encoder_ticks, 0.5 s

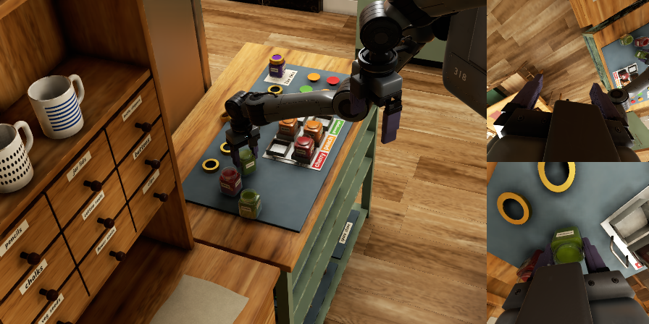R joints 17 14 49 56 14 -77 20, 364 -623 65, 0 0 -100, -99 -11 0, 56. L joints 152 1 -115 115 -38 45 -147, 316 -54 583, 0 0 -100, 0 -100 0, 94. Torso joints 695. Base. Camera 887 691 1333, -27 -69 -67, -90 43 -8
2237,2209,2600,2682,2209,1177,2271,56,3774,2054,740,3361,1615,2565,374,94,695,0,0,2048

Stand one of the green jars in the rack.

2212,2201,2587,2783,2225,1095,2263,44,3774,2054,740,3361,1615,2565,375,94,696,0,0,2048
